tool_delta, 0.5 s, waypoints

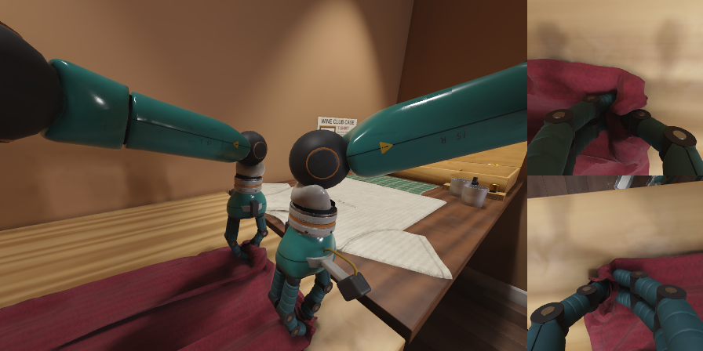R 53 267 205, -6 100 -3, -88 -7 -47, 4, tips 0 -15 146, 12 6 147, -12 6 147. L -42 267 355, -6 100 -3, 88 7 46, 2, tips 0 13 146, 12 -6 147, -12 -6 147. Base. Head 0 14. Camera 287, 0 24 97, 100 0 0

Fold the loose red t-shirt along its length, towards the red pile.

R501500499500500500496t500529483i500478488m500480488 L501498498500500500498t500471483i500521488m500522488 B500500500 E500499
